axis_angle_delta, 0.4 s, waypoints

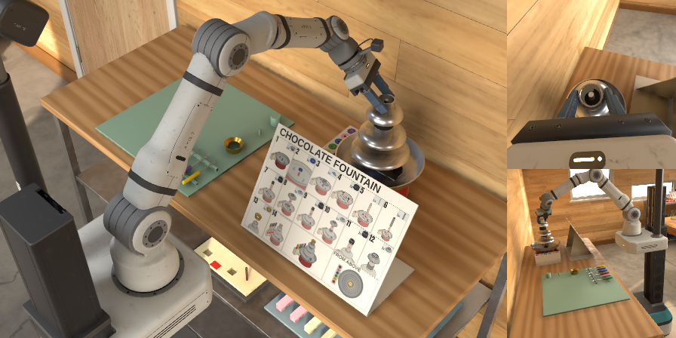R 737 -137 302, 26 -62 -74, -93 -38 -1, 49. Base. Camera -453 -906 1384, 50 53 -68, 71 -71 -3

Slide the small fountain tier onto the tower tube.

position: 0.0 0.0 -1.4; gripper: 4.0
